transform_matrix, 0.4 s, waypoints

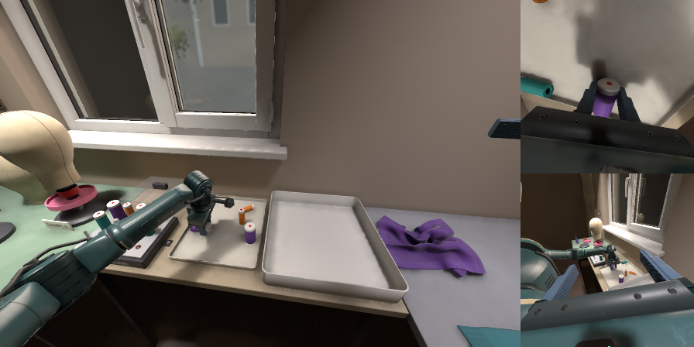R 235 -274 430, 58 81 -7, 81 -57 17, 110. L 574 137 26, 19 9 -98, -95 25 -16, 35. Base. Camera 119 -9 493, 86 -9 -50, -10 -99 0
right matrix: -0.096 0.808 0.582 0.235 0.154 -0.565 0.810 -0.274 0.983 0.168 -0.070 0.430; gripper: 0.110
left matrix: -0.226 -0.955 0.192 0.574 -0.964 0.247 0.093 0.137 -0.136 -0.164 -0.977 0.026; gripper: 0.035
base: 0.000 0.000 0.000

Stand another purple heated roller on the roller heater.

left matrix: -0.172 -0.959 0.226 0.569 -0.985 0.173 -0.013 0.152 -0.027 -0.225 -0.974 0.064; gripper: 0.000
